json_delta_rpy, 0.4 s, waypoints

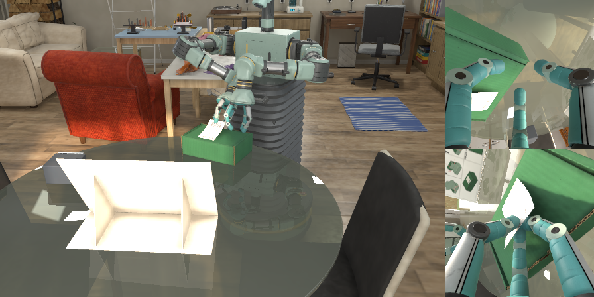R 533 5 120, 85 0 -53, -53 0 -85, 0, tips 0 -8 146, 5 4 146, -6 4 146. L 614 151 149, 26 1 -96, 46 88 13, 44, tips 0 30 147, 26 -15 147, -26 -15 146. Base. Camera 1984 862 762, -79 -45 -41, -49 87 -2

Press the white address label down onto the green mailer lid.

{"right": {"position": {"x": -5.9, "y": -0.2, "z": -12.7}, "rotation": {"roll": 0.0, "pitch": 0.1, "yaw": 0.0}, "thumb": {"thumb_x": 0.0, "thumb_y": 9.3, "thumb_z": -4.9}, "index": {"index_x": -11.7, "index_y": -6.7, "index_z": -7.5}, "middle": {"middle_x": 11.7, "middle_y": -6.6, "middle_z": -7.3}}, "left": {"position": {"x": 30.8, "y": -11.4, "z": -9.8}, "rotation": {"roll": 0.2, "pitch": -2.6, "yaw": -1.3}, "index": {"index_x": 0.2, "index_y": -0.2, "index_z": 0.1}, "middle": {"middle_x": -0.3, "middle_y": 0.3, "middle_z": 0.4}}}
